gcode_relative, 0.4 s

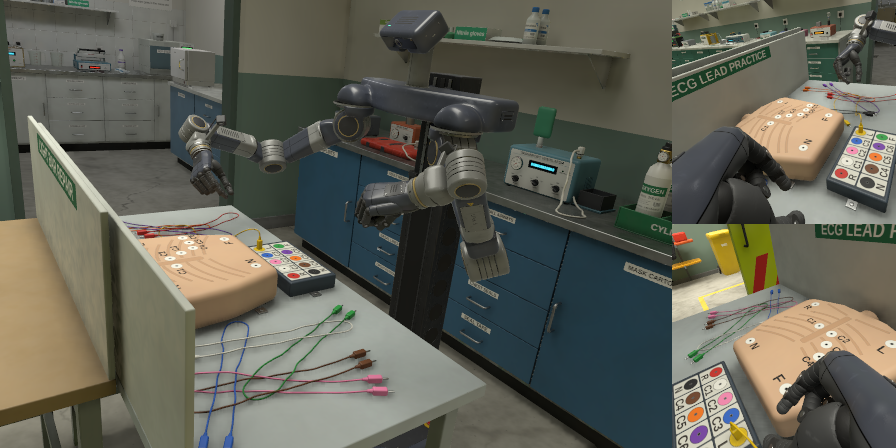R 499 -194 179, -48 52 -71, 73 68 0, 11, tips 15 29 124, 15 65 125, 6 43 74, -10 41 66, -21 39 59. L 413 322 258, -18 -50 -85, -75 63 -21, 11, tips 15 -28 124, 15 -65 125, 6 -44 74, -10 -40 66, -21 -39 60. Base. Camera 1071 1078 590, -57 -76 -33, -82 57 10

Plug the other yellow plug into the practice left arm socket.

T1 G91 G1 X31.4 Y-14.7 Z-87.3 A0.0 B0.0 C0.0 S10.9
T2 G91 G1 X0.1 Y0.4 Z-0.2 A0.0 B0.0 C0.0 S11.3
